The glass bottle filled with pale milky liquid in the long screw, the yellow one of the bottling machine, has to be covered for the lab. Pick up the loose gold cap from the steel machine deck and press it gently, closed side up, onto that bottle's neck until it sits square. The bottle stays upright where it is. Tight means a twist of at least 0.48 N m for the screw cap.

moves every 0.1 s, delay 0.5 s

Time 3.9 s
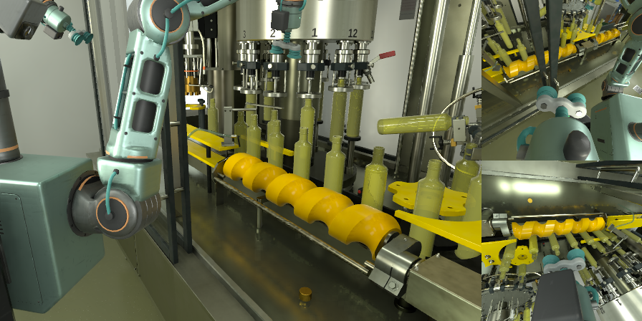C518 R526503454498595530422480559040e462487419 L395494491580560495486510401040e295505477

hold
R504506499498497499500
R511516497494492498500
R519528495490487496500
R525538493486481495500
R525542493485477495500
R523541493485477496500
R519540494486476497500
R517540495487475497500
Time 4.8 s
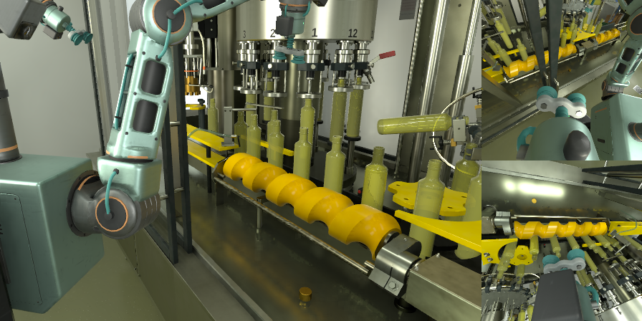C518 R528506453498597526419483556040e463487420 L395494491580560495486510401040e295505477

R515539496488474498500
R513538496488474499500
R511538496489474499500
R510537497492474498500
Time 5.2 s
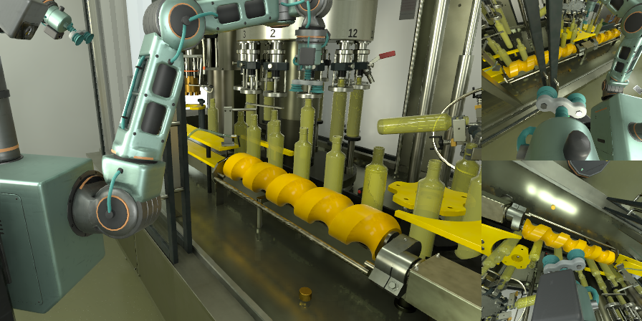C518 R539526450499600501403499525040e468489422 L396494491579560495486510401040e295505477

R508535498496473496500
R506533497499473495500e501495478
R505532497502472493500e489493486
R504531498504473493500e480493495
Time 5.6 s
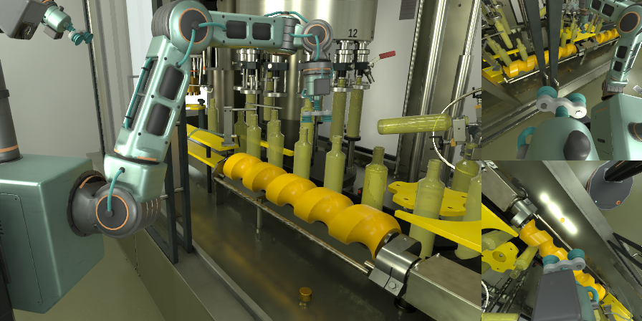C518 R545541448504599484401502490040e472491424 L395494491580560495486510401040e295505477

R501530500506473493500e482495498
R501530501507473492500e488496498
R502530500506473492500e493498502
R502531499505473492500e497501511
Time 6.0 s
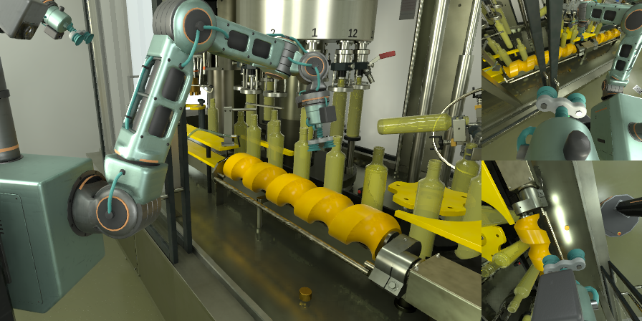C518 R549559447518597481416505447040e473490419 L396494491579560495486510401040e295505477

R501533499503473492500e500505521
R500535501501473492500e506510529
R499537502497474493500e511516538
R499540501493474494500e516519537
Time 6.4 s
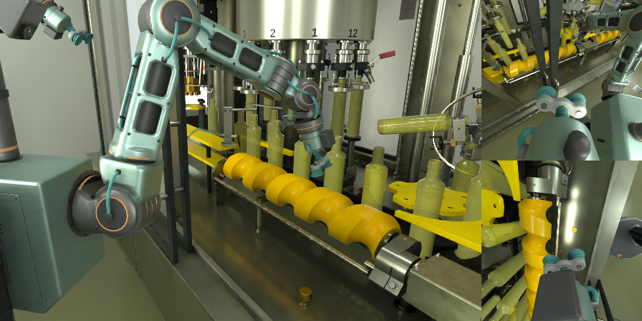C518 R550572447533594500446519418040e467488418 L395494491580560495486510401040e295505477

R499543501490474494500e522520528
R499545501490475494500e525520521
R498547500489475495500e527523521
R497550501488475495500e528528524
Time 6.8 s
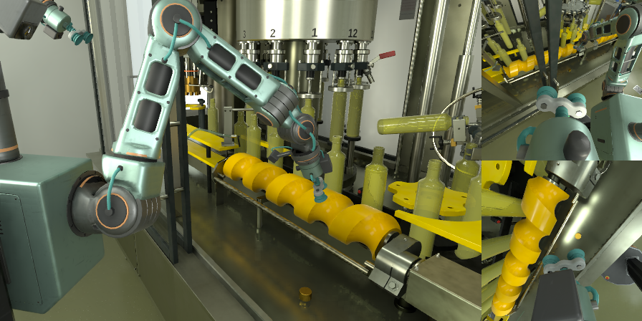C518 R550587447541590517485525404040e467490427 L395494491580560495486510401040e295505477

R497550502485478498500e525530524
R498548502480482501500e516534531
R498545501479485504500
R498543501482487505500
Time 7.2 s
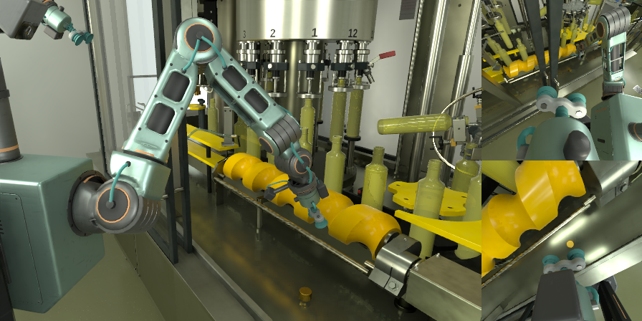C518 R550604448542589520520512403040e476499440 L395494491580560495486510401040e295505477

R499536500488488505500
R500527500495490503500
R500516499499494501500
R500506499
